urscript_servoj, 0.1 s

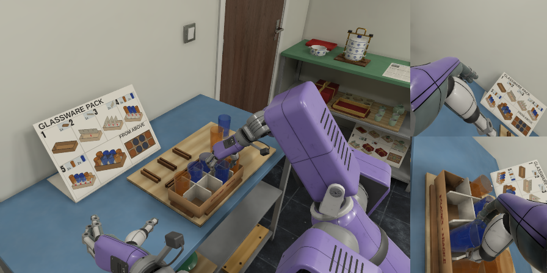R joints 137 59 -78 130 75 -78 26, 493 -150 111, 19 -23 -96, 75 66 -1, 50, tips 15 13 124, 24 78 125, 7 78 125, -10 42 56. L joints 55 70 37 119 87 -71 83, 484 338 317, 52 -79 -33, -84 -54 -5, 96, tips 15 12 123, 21 -106 124, 4 -106 125, -13 -107 122. Torso joints 250. Base. Camera 152 630 815, 39 -73 -56, -87 -49 3
servoj([2.3860, 1.0265, -1.3644, 2.2604, 1.3143, -1.3570, 0.4555]) # right
rq_move(123) # right
set_thumb([0.015, 0.013, 0.124]) # right
set_index([0.024, 0.078, 0.125]) # right
set_middle([0.007, 0.078, 0.125]) # right
set_ring([-0.010, 0.042, 0.056]) # right
servoj([0.9525, 1.2166, 0.6454, 2.0761, 1.5216, -1.2452, 1.4452]) # left
rq_move(0) # left
set_thumb([0.015, 0.012, 0.123]) # left
set_index([0.021, -0.106, 0.124]) # left
set_middle([0.004, -0.106, 0.125]) # left
set_ring([-0.013, -0.107, 0.122]) # left
set_torso([0.250])
set_base([0.000, 0.000, 0.0000])

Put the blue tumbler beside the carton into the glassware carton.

servoj([2.3881, 1.0253, -1.3628, 2.2580, 1.3186, -1.3593, 0.4539]) # right
rq_move(111) # right
set_thumb([0.015, 0.010, 0.124]) # right
set_index([0.024, 0.081, 0.125]) # right
set_middle([0.007, 0.081, 0.126]) # right
set_base([0.000, 0.000, -0.0001])
